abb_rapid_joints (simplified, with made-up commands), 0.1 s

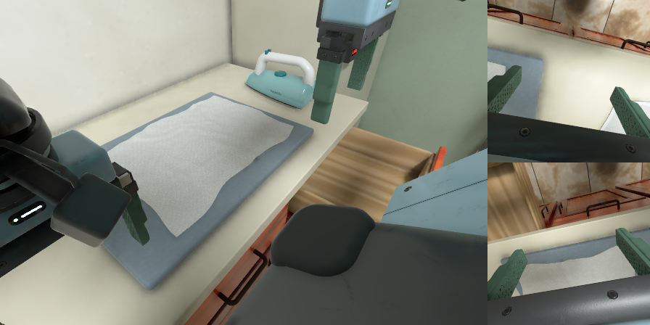R joints 60 121 1 126 -47 101 -149, 270 -402 1149, 0 0 -100, 0 100 0, 110. L joints 138 3 -81 99 -69 96 -81, 359 -68 1072, 0 0 -100, 0 100 0, 110. Torso joints 387. Head -52 40. Camera 174 -67 1300, 47 -61 -64, -79 -61 0
T_ROB_R: MoveAbsJ [60.2,120.9,1.3,125.6,-47.0,100.6,-148.8], v10, fine, tool0;
T_ROB_R: g_MoveTo 110.0;
T_ROB_L: MoveAbsJ [138.5,2.5,-81.0,98.8,-68.5,96.2,-80.9], v10, fine, tool0;
T_ROB_L: g_MoveTo 110.0;
Set_torso [386.7];
Set_head [-52.3,39.7];

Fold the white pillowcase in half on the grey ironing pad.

T_ROB_R: g_MoveTo 103.0;
T_ROB_L: g_MoveTo 103.0;
